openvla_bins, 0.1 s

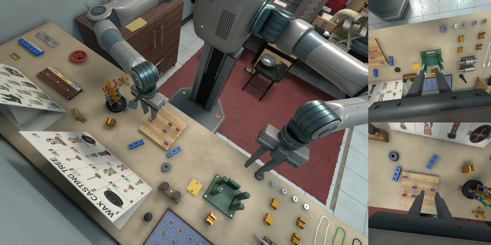R -152 -38 801, -11 43 89, -81 -57 18, 35. L 237 152 608, -27 62 74, 81 56 -18, 35. Base. Camera 1696, 12 -46 -88

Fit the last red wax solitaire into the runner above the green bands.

146 135 134 128 128 128 70 128 128 128 128 128 128 69 128 128 128
